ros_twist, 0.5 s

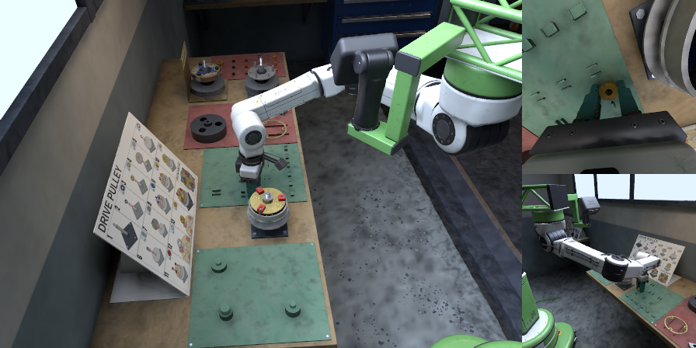R 790 172 14, 0 0 -100, -55 83 0, 33. Base. Camera 109 757 914, 54 -49 -68, -70 -72 -4

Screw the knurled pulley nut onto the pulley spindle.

twist: {linear: {x: -0.007, y: 0.002, z: 0.085}, angular: {x: 0.01, y: -0.01, z: 0.00}}
gripper: {position: 0.022}
cmd_vel: {linear: {x: 0.000, y: 0.000}, angular: {z: 0.000}}
